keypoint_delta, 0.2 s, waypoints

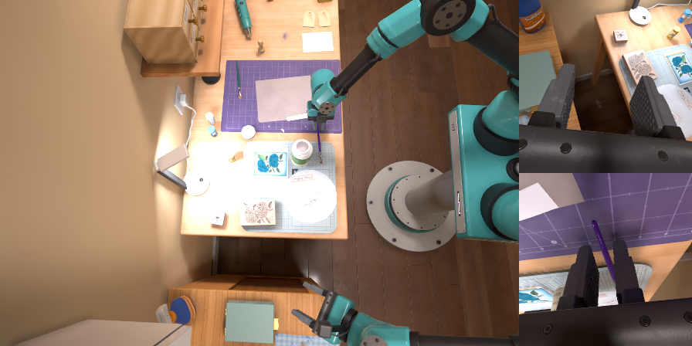R 153 1085 473, 1 94 -34, 100 -1 2, 18. L 53 767 -110, -80 46 38, 43 0 90, 56. Camera 1118, -7 97 25, 100 7 0

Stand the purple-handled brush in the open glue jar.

R499511500500501500500501500 L500500500
